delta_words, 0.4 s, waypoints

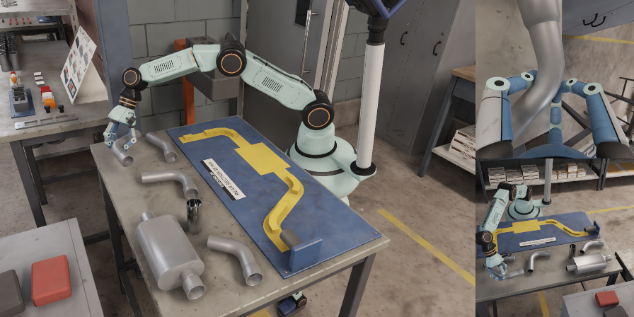R -418 689 1156, -30 85 -44, -95 -31 5, 21, tips 0 -36 146, 5 8 140, -7 7 141. Base. Camera 748, 2 53 85, 100 -4 0

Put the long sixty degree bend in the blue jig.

R right 82 up 16 near 43 tipaway 1 cw 1 close 15t500531486i502478495m505482492 B500500500
